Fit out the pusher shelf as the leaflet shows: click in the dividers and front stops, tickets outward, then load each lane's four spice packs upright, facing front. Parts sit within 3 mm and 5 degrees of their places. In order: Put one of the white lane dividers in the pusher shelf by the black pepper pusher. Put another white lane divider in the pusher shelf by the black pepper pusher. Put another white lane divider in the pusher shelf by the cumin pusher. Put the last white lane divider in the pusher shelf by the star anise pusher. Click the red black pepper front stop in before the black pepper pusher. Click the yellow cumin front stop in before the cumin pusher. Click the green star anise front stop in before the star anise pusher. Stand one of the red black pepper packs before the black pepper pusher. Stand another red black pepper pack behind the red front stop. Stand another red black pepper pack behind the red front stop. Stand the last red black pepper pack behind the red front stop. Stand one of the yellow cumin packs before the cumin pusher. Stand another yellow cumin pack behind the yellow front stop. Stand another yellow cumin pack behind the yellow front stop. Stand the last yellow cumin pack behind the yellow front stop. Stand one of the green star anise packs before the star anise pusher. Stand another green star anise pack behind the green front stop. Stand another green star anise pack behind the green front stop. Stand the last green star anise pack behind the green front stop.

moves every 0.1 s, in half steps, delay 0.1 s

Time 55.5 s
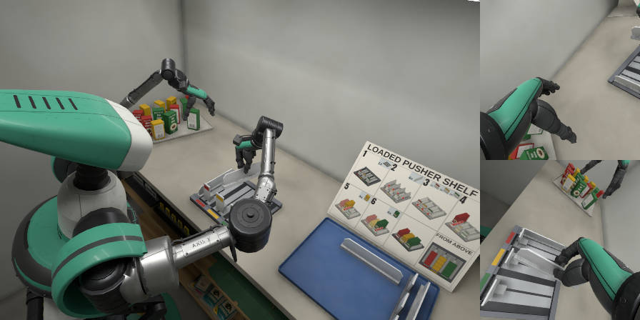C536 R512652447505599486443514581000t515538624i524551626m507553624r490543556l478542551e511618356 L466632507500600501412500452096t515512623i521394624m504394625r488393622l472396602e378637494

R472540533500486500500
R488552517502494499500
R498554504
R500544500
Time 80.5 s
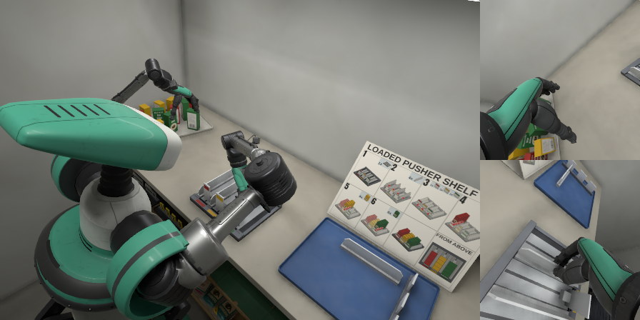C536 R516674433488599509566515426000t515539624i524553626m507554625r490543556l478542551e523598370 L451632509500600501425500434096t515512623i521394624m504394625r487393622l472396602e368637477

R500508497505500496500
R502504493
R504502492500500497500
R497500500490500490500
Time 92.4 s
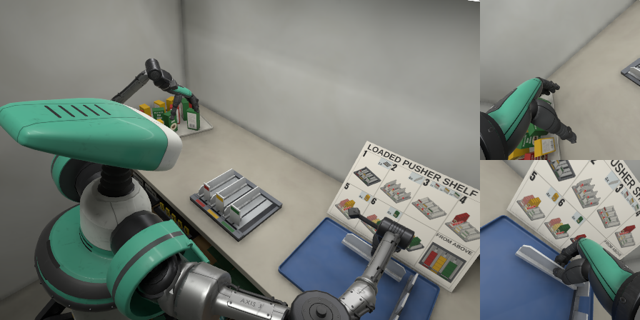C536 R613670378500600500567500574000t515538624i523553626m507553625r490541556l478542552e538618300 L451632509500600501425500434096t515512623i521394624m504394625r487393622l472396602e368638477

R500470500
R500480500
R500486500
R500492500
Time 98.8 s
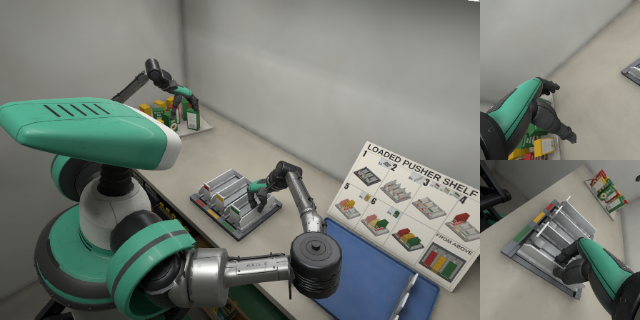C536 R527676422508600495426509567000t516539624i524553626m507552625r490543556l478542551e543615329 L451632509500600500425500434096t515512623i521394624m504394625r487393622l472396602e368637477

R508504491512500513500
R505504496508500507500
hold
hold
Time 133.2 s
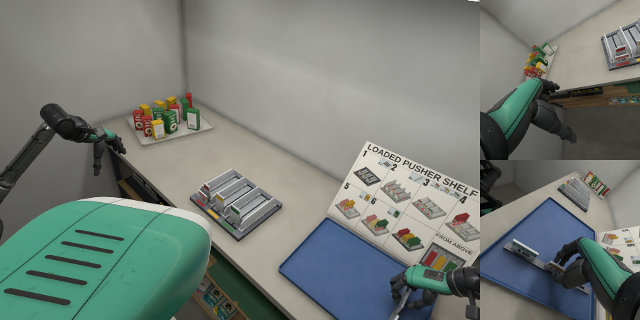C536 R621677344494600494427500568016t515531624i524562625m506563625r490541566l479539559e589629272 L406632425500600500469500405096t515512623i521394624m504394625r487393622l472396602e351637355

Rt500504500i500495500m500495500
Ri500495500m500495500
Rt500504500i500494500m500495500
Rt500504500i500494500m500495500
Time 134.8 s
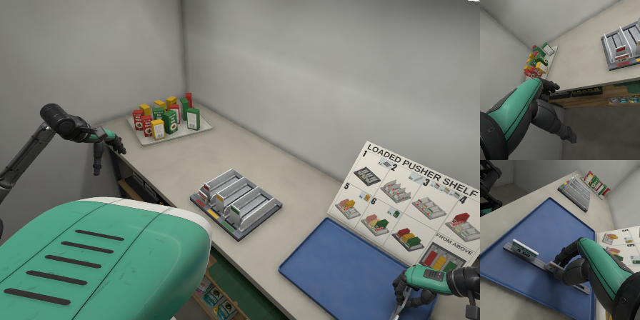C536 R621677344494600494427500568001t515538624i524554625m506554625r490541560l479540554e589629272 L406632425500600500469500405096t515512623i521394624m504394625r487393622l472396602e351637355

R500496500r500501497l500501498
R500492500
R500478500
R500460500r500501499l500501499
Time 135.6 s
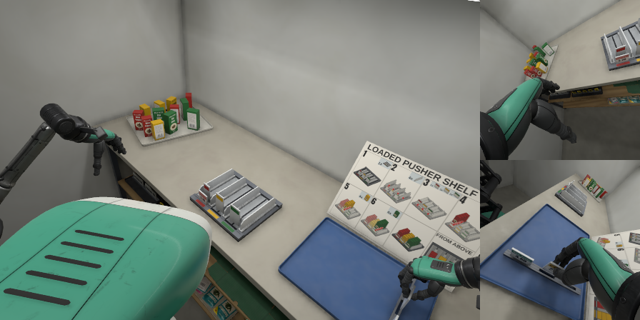C536 R621666344494600494427500568001t515538624i524554625m506554625r490542556l478542551e589628272 L406632425500600501469500405096t515512623i521394624m504394625r487393622l472396602e351637355

R500480500
R500488500
R500492500
hold
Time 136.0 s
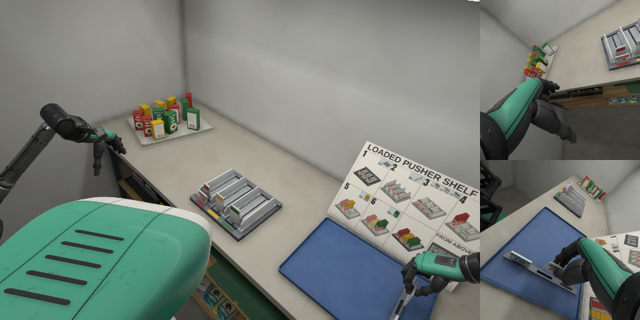C536 R621662344494600494427500568001t515538624i524554625m506554625r490542556l478542551e589627273 L406632425500600500469500405096t515512623i521394624m504394625r487393622l472396602e351637355

hold
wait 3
R487496522500508500500
R472494549502516499500
R457492572503524498500
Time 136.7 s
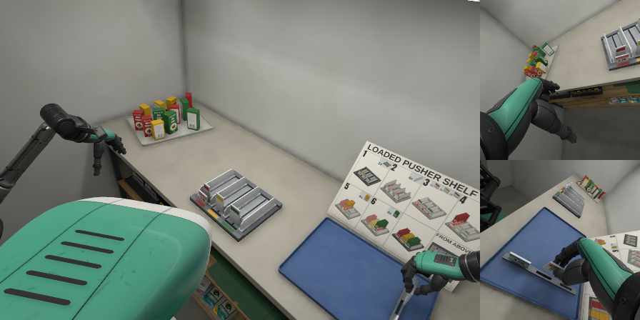C536 R620662346494600494429500570001t515538624i524554625m506554625r490542556l478542551e589627273 L406632425500600501469500405096t515512623i521394624m504394625r488393622l472396602e351637355

R446492585503528498500
R440490590503528498500
R437490589503528498500
R436490588503530498500
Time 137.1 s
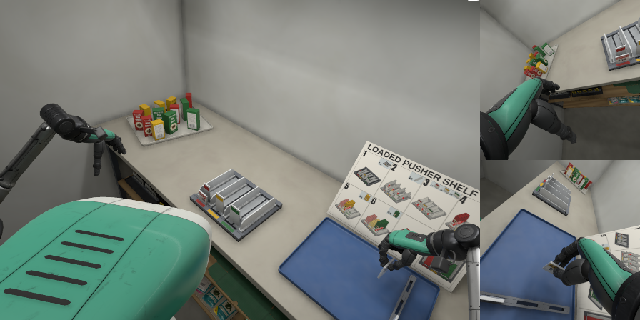C536 R609660363495600497443500582001t515538624i524554625m506554625r490542556l478542551e589628275 L406632425500600500469500405096t515512623i521394624m504394625r487393622l472396602e351637355

R432490586503528498500e500496527
R427490582502528496500e499496528
R424490579502528496500e499496538
R420490577505528496500e498496544
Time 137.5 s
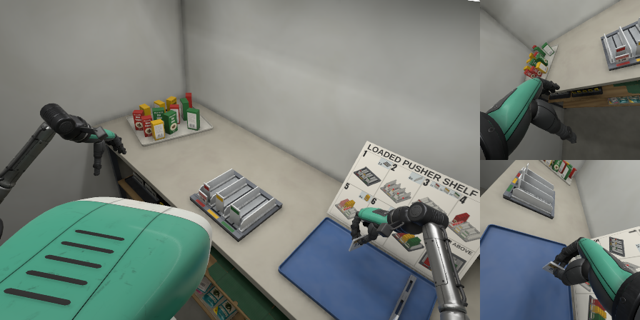C536 R595658382497600499462500592001t515538624i524554625m506554625r490542556l478542551e589627282 L406632425500600500469500405096t515512623i521394624m504394625r487393622l472396602e351637355

R418490574505528496500e495494544
R414490569502526496500
R412490566502526496500
R410492560502528496500
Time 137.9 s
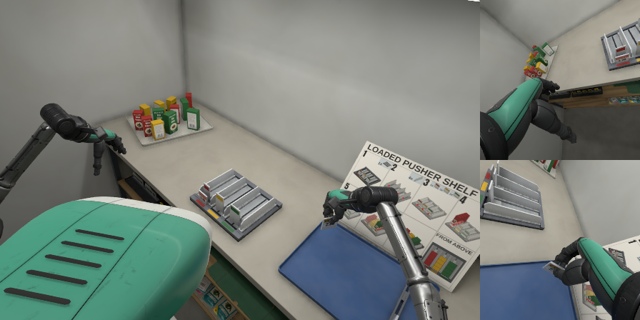C536 R577656398499600501482499598001t515538624i524554625m506554625r490542556l478542551e588626292 L406632425500600501469500405096t515512623i521394624m504394625r487393622l472396602e351637355

R407490557502528496500
R404490552500526497500e474482572
R402490549500528497500
R400490543501528494500
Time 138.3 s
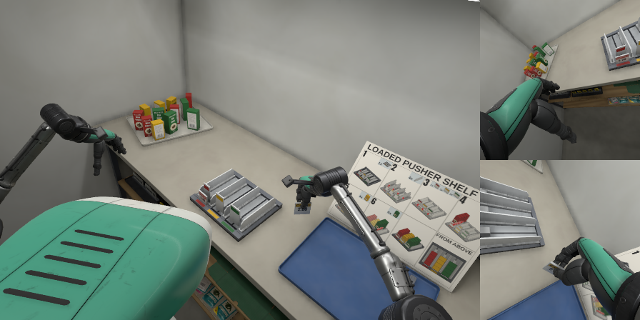C536 R557654410502600501502499600001t515538624i524554625m506554625r490542556l478542551e583624307 L406632425500600500469500405096t515512623i521394624m504394625r487393622l472396602e351637355

R398492537499528496500
R396490531499528496500e446478575
R395490526499530496500e436474575
R394490522499530496500e426476575
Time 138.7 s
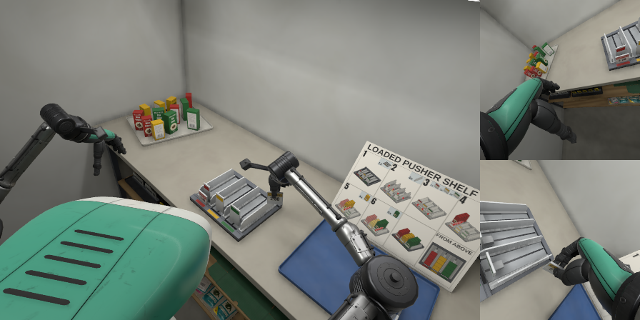C536 R535652419505600500523499597001t515538624i524554625m506554625r490542556l478542551e573620324 L406632425500600501469500405096t515512623i521394624m504394625r487393622l472396602e351637355

R392490516499530496500e418478571
R393492510499532496500e412478563
R395492506499532496500
R400496503499530496500
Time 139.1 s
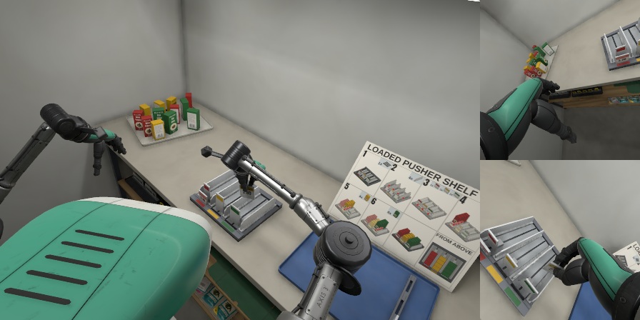C536 R512651422508600498545498589001t515538624i524554625m506554625r490542556l478542551e556615339 L406632425500600500469500405096t515512623i521394624m504394625r488393622l472396602e351637355

R408506497499528496500
R424526495499524496500
R436544495498522497500
R452556496499518498500
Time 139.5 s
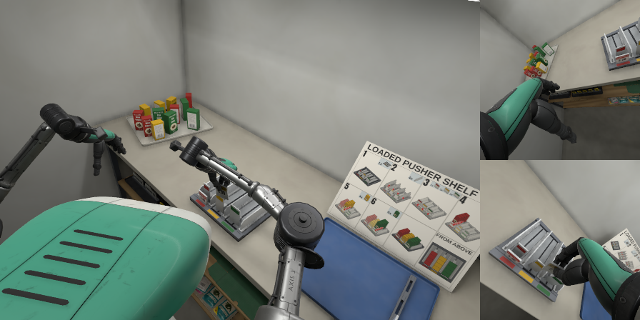C536 R492652422511599495563497578001t515538624i524554625m506554625r490542556l478542551e536614348 L406632425500600500469500405096t515512623i521394624m504394625r487393622l472396602e351637355

R465558494500512500500e464522512
R479550496500506500500
R490540497t500510496m500494497
R496526498500502500500
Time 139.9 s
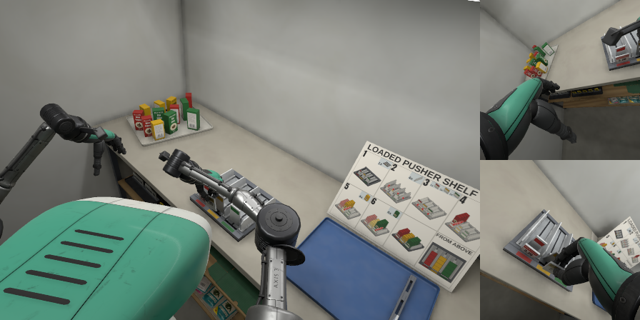C536 R484664421511599494570497571001t515538624i524554625m506554625r490542556l478542551e527619351 L406632425500600500469500405096t515512623i521394624m504394625r487393622l472396602e351637355

R499514498
R500506500
R500504500
hold
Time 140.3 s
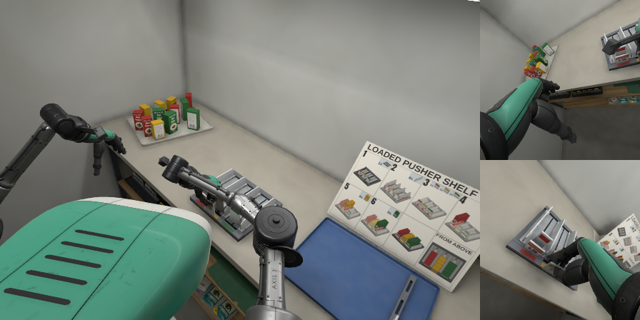C536 R484668421511599493571497570001t514538624i524553625m506554625r490542556l478542551e526621351 L406632425500600500469500405096t515512623i521394624m504394625r487393622l472396602e351637355

hold
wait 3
R501498502
hold
R500498500
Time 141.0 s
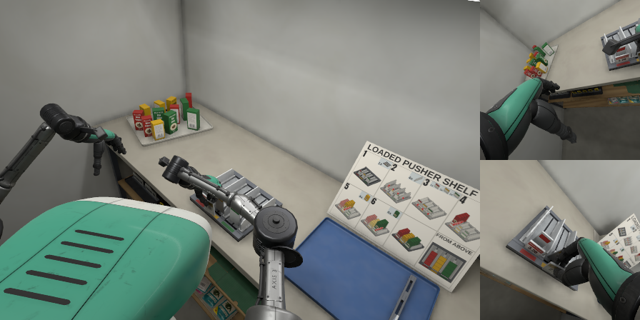C536 R484669421511599493571497570001t514538624i524553625m506554625r490542556l478542551e526622351 L406632425500600500469500405096t515512623i521394624m504394625r488393622l472396602e351637355

hold
hold
R510500507502500499500
R521502514503502498500
R523504518503502498500
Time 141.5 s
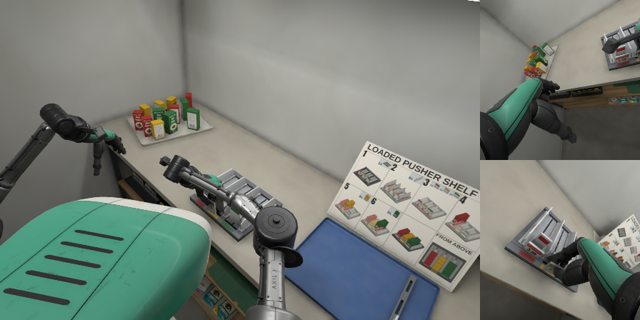C536 R485669422511599494571496570001t514538624i524553625m506554625r490542556l478542551e526622351 L406632425500600500469500405096t515512623i521394624m504394625r487393622l472396602e351637355

R519506516
R514506512
R508506507
R502508503
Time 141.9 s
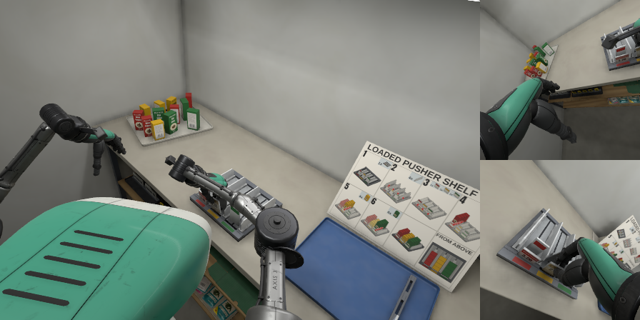C536 R489670425512599495571494570000t514538624i524553625m506553625r490542556l478542551e527622351 L406632425500600501469500405096t515512623i521394624m504394625r488393622l472396602e351637355

R501512502
R500514500
R500514500
R501510502
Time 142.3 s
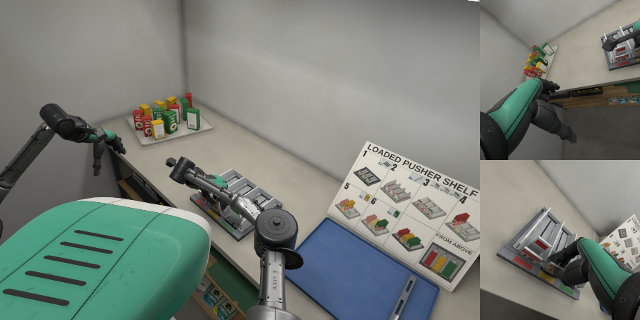C536 R489672426513599495571494570000t514538624i524553625m506553625r490542556l478542551e527623351 L406632425500600501469500405096t515512623i521394624m504394625r488393622l472396602e351637355

hold
R502504499
hold
hold
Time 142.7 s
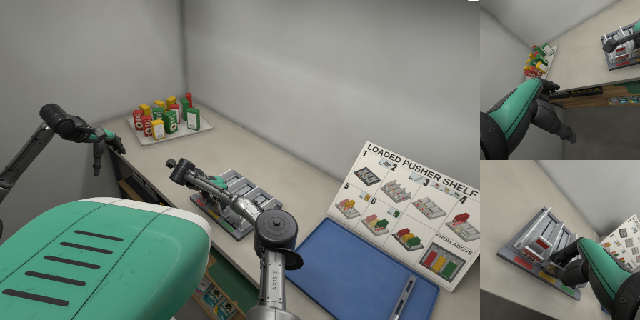C536 R489673425513599496571494570000t514538624i524553625m506553625r490542556l478542551e527624351 L406632425500600501469500405096t515512623i521394624m504394625r487393622l472396602e351637355

hold
R501494502t502511497m500496498
R501486502
R501484502
R504490502
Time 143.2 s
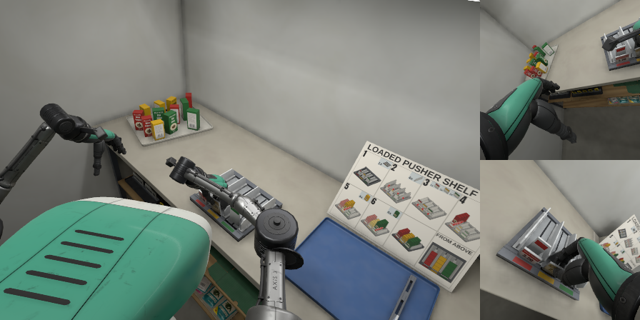C536 R489671426512599495571494570001t515538624i524553625m506553625r490542556l478542551e527623351 L406632425500600500469500405096t515512623i521394624m504394625r488393622l472396602e351637355

R504500502
R501508502
R500512500
R500514500e500500500
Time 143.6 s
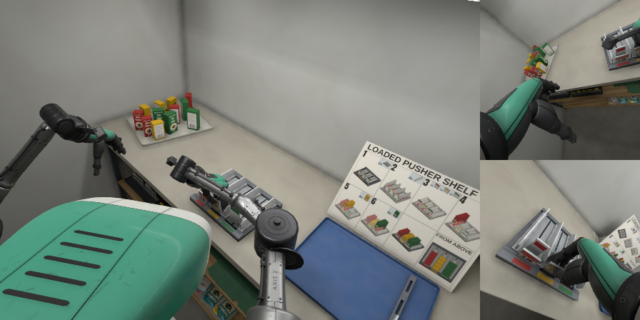C536 R489671426512599495571494570000t515538624i524553625m506553625r490542556l478542551e527623351 L406632425500600501469500405096t515512623i521394624m504394625r488393622l472396602e351637355

R501512502
hold
R500508500
hold
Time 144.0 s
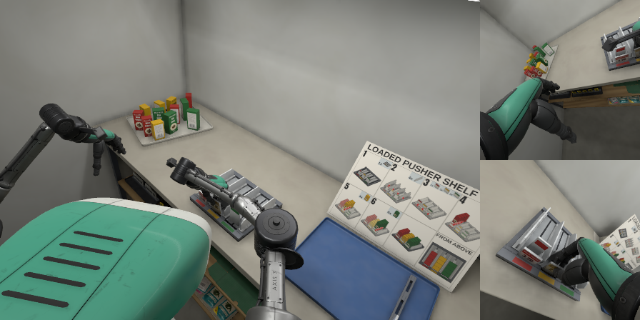C536 R489672426513599496571494570000t515538624i524553625m506553625r490542556l478542551e527623351 L406632424500600501469501405096t515512623i521394624m504394625r487393622l472396602e351637355

hold
R501498502
R500490500
R499488498
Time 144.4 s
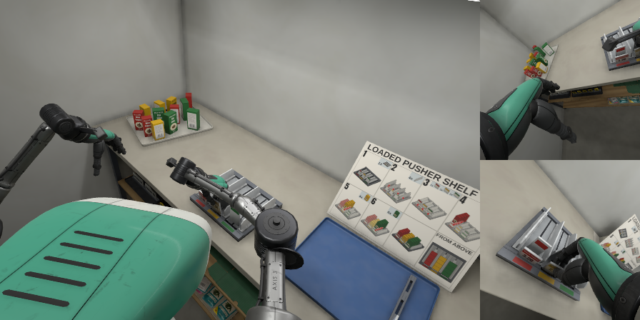C536 R489672426512599495571494570001t515538624i524553625m506553625r490542556l478542551e527623351 L406632425500600501469500405096t515512623i521394624m504394625r488393622l472396602e351637355

R498490497
R498498497
R499506498
R500512500
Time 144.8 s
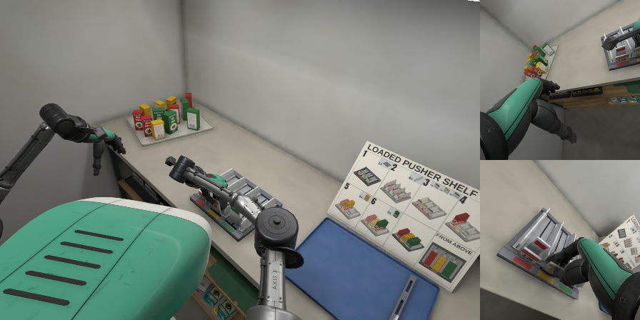C536 R488670425512599495571494570001t515538624i524553625m506553625r490542556l478542551e527622351 L406632425500600501469500405096t515512623i521394624m504394625r487393622l472396602e351637355

R501514502
R501510502
R502506499
R502504499
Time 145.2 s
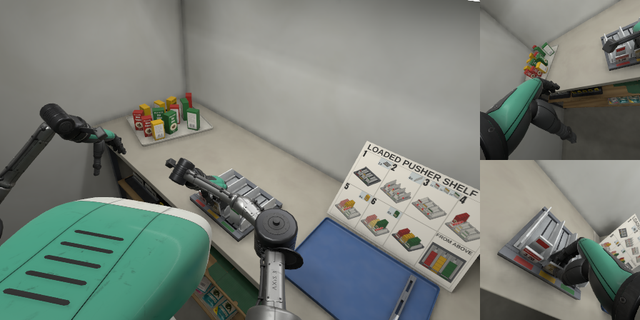C536 R488672425513599496571494570001t515538624i524553625m506553625r490542556l478542551e527623351 L406632425500600501469500405096t515512623i521394624m504394625r487393622l472396602e351637355

hold
hold
hold
R500496500
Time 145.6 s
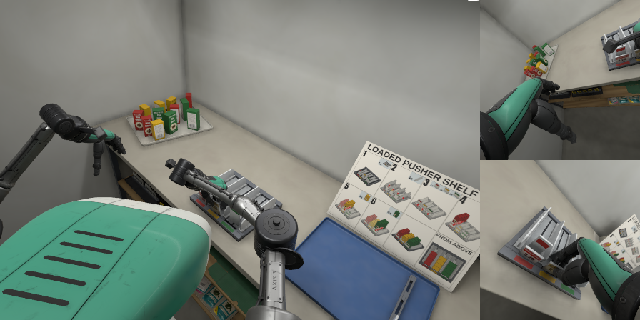C536 R488672425513599496571494570001t515538624i524553625m507553625r490542556l478542551e527623351 L406632425500600501469500405096t515512623i521394624m504394625r487393622l472396602e351637355

R503488500
R507486502
R510490503
R508498504
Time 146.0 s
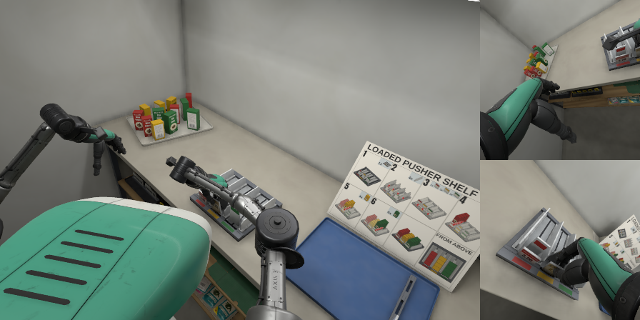C536 R489671425512599495571494570001t515538624i524553625m507553625r490542556l478542551e527623351 L406632425500600500469500405096t515512623i521394624m504394625r488393622l472396602e351637355

R504506502
R501512502
R500514500
R500512500
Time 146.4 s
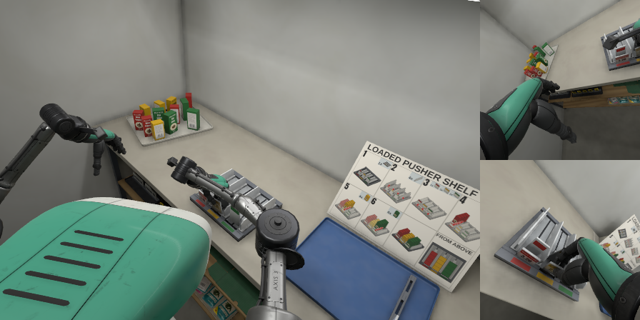C536 R490672426513599495571494570001t515538624i524553625m507553625r490542556l478542551e528623351 L406632425500600501469500405096t515512623i521394624m504394625r487393622l472396602e351637355

hold
hold
hold
hold
R502504499502500503500
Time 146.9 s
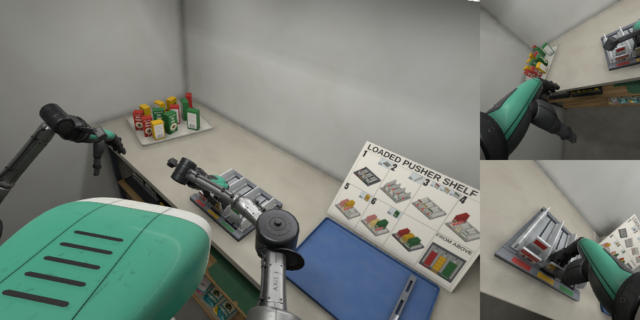C536 R490672426513599496571494570000t515538624i524553625m507553625r490542556l478542551e528623351 L406632424500600501469500405096t515512623i521394624m504394625r487393622l472396602e351637355

R503502498505500506500
R503498498507500510500
R504494495510500513500
R504490495512500513500e536494491
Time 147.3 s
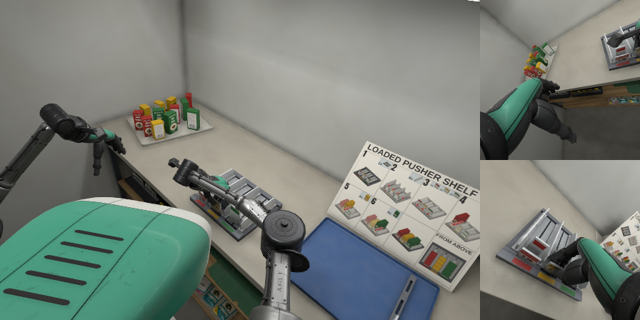C536 R490672425508600500572494570001t515538624i524553625m507553625r490542556l478542551e531624351 L406632425500600500469500405096t515512623i521394624m504394625r488393622l472396602e351637355

R502488493511500512500
R497490492
R491492492498500501500
R484492492494500495500
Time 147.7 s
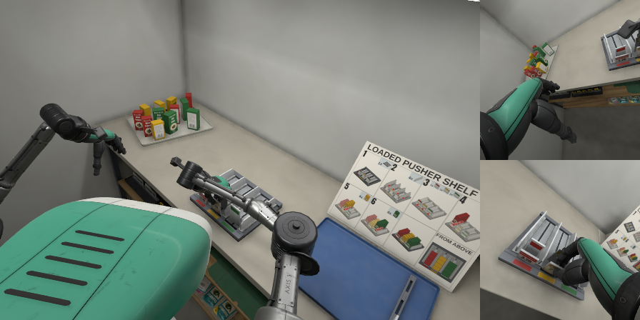C536 R489670424501600506572495569001t515538624i524553625m507553625r490542556l478542551e537623349 L406632425500600501469500405096t515512623i521394624m504394625r487393622l472396602e351637355

R481494492490500490500
R483494490489500488500
R486494491490500490500
R487496492491500492500
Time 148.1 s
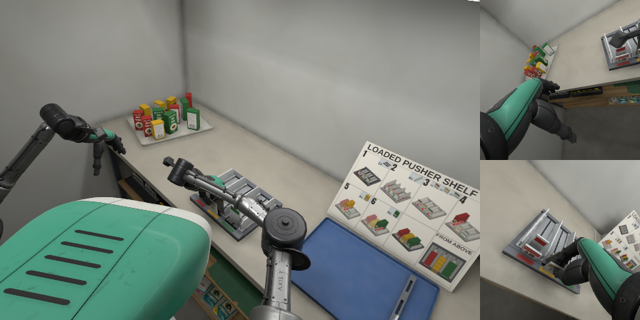C536 R486668422508600499572494570001t515538624i524553625m507554625r490542556l478542551e531622350 L406632425500600500469500405096t515512623i521394624m504394625r487393622l472396602e351637355

R491498494494500495500
R495498496
R496500498499500498500
R496500498499500498500
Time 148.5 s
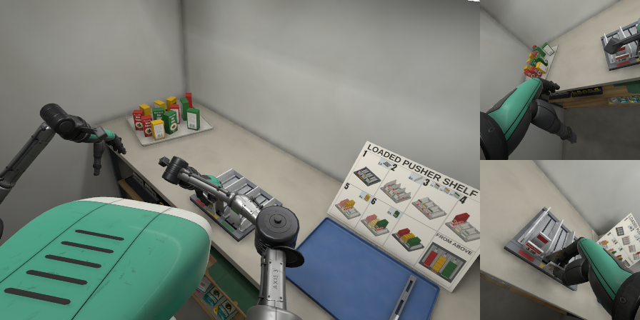C536 R484668421512599496572495570001t515538624i524553625m507554625r490542556l478542551e527621351 L406632425500600500469500405096t515512623i521394624m504394625r487393622l472396602e351637355

hold
hold
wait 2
R510502510
R520504520497500500500
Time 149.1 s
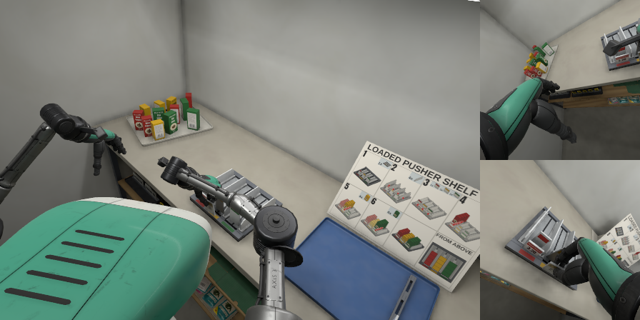C536 R484668421512599495572495570001t515538624i524553625m507554625r490542556l478542551e526621351 L406632425500600500469500405096t515512623i521394624m504394625r487393622l472396602e351637355

R521504522
R518504517
R513506510
R508508507i499495498
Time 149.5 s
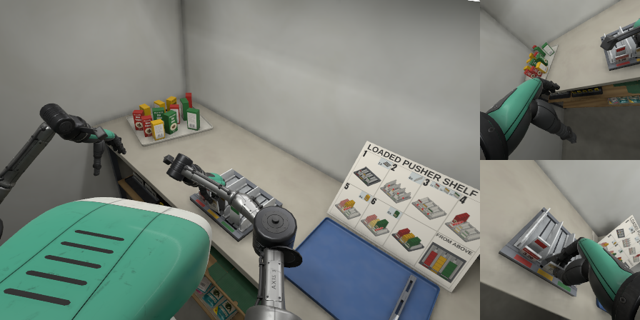C536 R488669425512599494572495570000t515538624i524553625m506553625r490542556l478542551e526622351 L406632425500600501469500405096t515512623i521394624m504394625r487393622l472396602e351637355

R504510505
R501510502
R503512500
R503512500
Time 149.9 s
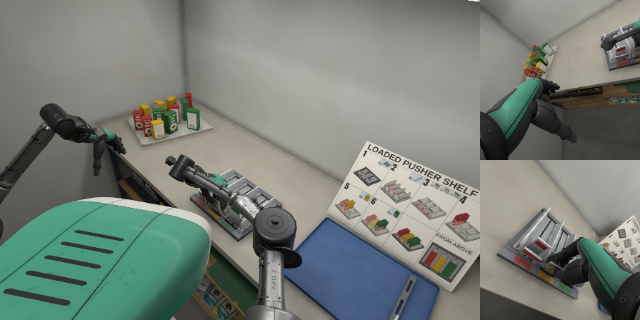C536 R488671425513599494571495570001t515538624i524553625m506553625r490542556l478542551e526623351 L406632425500600501469500405096t515512623i521394624m504394625r488393622l472396602e351637355

R500510500
R500506500
hold
hold
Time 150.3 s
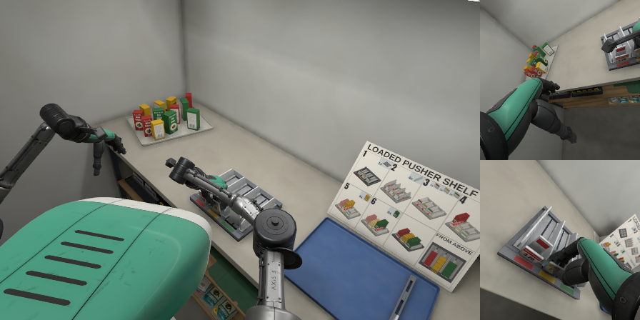C536 R488672425513599494571495570001t515538624i524554625m506553625r490542556l478542551e526624351 L406632425500600501469500405096t515512623i521394624m504394625r487393622l472396602e351637355

hold
R498502504501500502500t502520491i498491496m499491495l501499501
R496500505504500505500t504531485i496485494m498486492
R500500500508500511500t504532483i496485493m498485491
R505502494512500516500i496483493m497484491e544500492
R510506490515500516500i497483492l500501500e552502489
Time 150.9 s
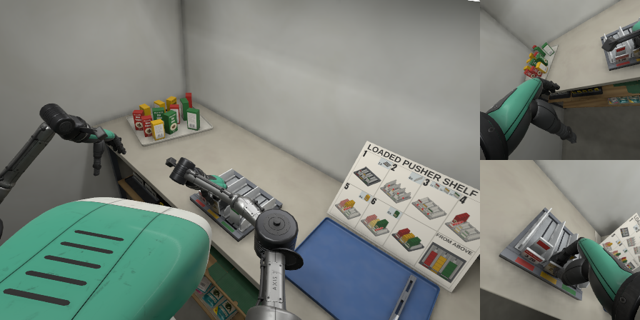C536 R488672426509600498572495570000t516539624i522553625m509553624r490542556l479541551e528624351 L406632425500600501469500405096t515512623i521394624m504394625r487393622l472396602e351637355

R511510492515500516500i498482492e549508486
R508510494508500511500
R505514496
R502516499
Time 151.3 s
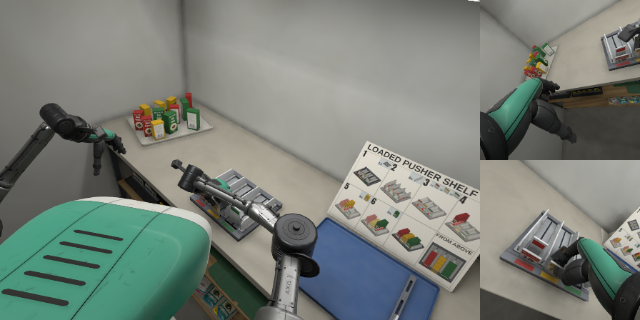C536 R489673425499600508572495569000t516539623i520554626m508552624r490543556l478542551e537624349 L406632425500600501469501405096t515512623i521394624m504394625r488393622l472396602e351637355

R503520500
R503526500
R502532499
R499538498
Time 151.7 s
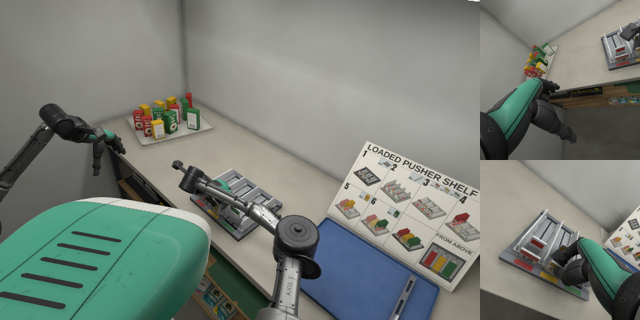C536 R490673425499600509572495569000t516540623i520554626m508552624r490543556l478542551e538625348 L406632424500600501469501405096t515512623i521394624m504394625r488393622l472396602e351637355

R500542500
R500542500
R500540500
R497530500
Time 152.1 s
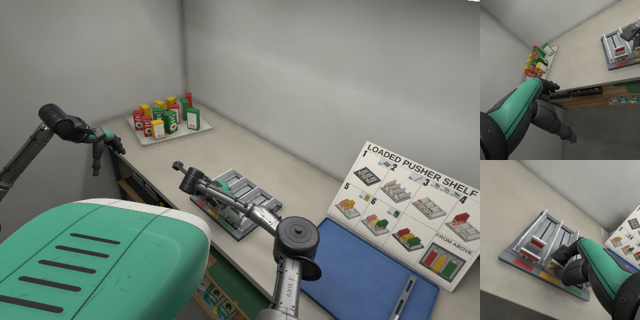C536 R490674425499599510572494569000t516541623i520554626m508553624r490543556l478542551e538626348 L406632424500600501469501405096t515512623i521394624m504394625r487393622l472396602e351637355

R497518500
R497508500
R497498500
R497496500
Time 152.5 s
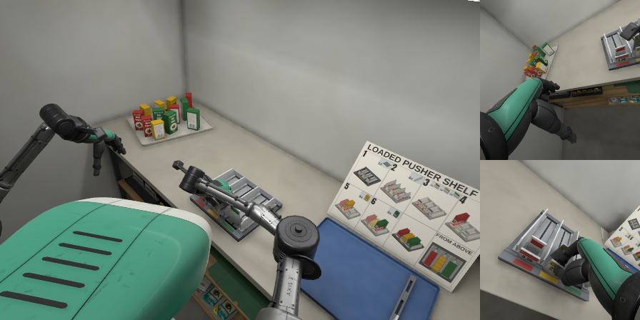C536 R490673425499600508572495569000t516541622i520555626m508553624r490543556l478542551e538625349 L406632424500600501469500405096t515512623i521394624m504394625r488393622l472396602e351637355

hold
hold
hold
hold
